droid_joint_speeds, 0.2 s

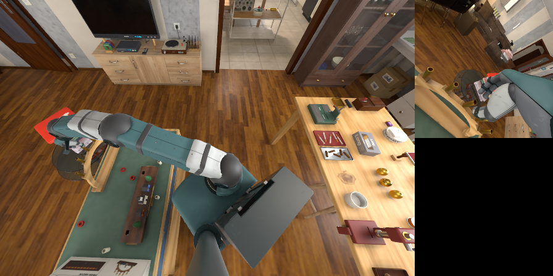R joints -36 64 51 27 -17, 686 456 1051, 14 -12 -98, 66 75 0, 31, tips 15 24 124, 24 70 125, 7 70 125. Torso joints 777. Base. Camera -9 131 1711, 38 -31 -87, -63 -77 0

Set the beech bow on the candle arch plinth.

[0.02, 0.20, -0.17, -0.03, 0.00, 0.72, 0.001, 0.007, 0.000, -0.005, 0.002, 0.000, 0.000, 0.002, 0.000, 0.000, 0.000, 0.000, 0.00]
